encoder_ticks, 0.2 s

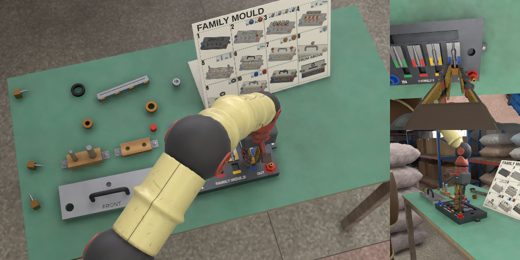R joints 69 36 30 78 -5 40 -44, 237 -582 64, -8 4 -100, -36 -93 -1, 17. Torso joints 284. Base. Camera -99 -149 1433, 33 -23 -91, -56 -83 1
2833,2453,2390,2934,1989,2503,1547,17,284,0,0,2048

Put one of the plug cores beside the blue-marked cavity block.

2833,2455,2391,2933,1987,2502,1549,9,284,0,0,2048
